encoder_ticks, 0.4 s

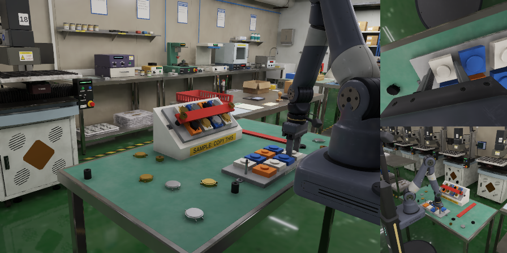R joints 30 39 125 1 16 149, 298 -135 29, 0 0 -100, -1 100 0, 49. Torso joints 527. Base. Camera -129 871 404, 66 -70 -27, -72 -69 3
2386,2492,3465,2057,2234,3740,49,527,0,0,2048

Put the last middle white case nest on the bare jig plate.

2385,2496,3465,2054,2230,3745,64,527,0,0,2048
